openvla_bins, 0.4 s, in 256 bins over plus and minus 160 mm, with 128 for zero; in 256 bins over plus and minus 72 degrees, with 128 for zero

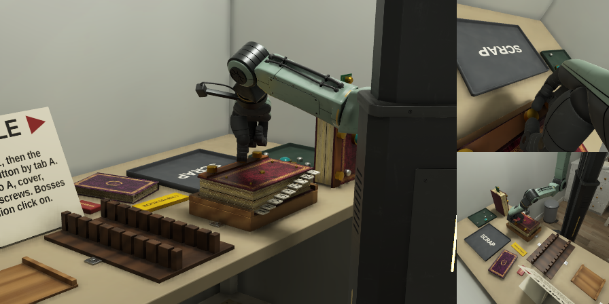R 33 19 1661, -2 97 26, 12 -26 96, 6, tips 22 38 128, 24 73 130, 8 54 76, -13 51 68. Base. Camera 535, 1 -97 -26

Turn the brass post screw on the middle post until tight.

128 127 128 128 146 132 0 128 128 128 128 128 128 128 128 128 128 128 128 128 128 128
